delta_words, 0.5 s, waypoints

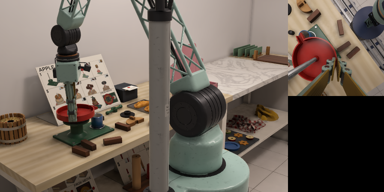R -300 551 1427, 0 100 3, 5 3 -100, 5. Base. Camera 683, 0 31 95, 100 1 0

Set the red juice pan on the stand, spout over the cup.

R down 19 tipaway 1 close 5 B500500500
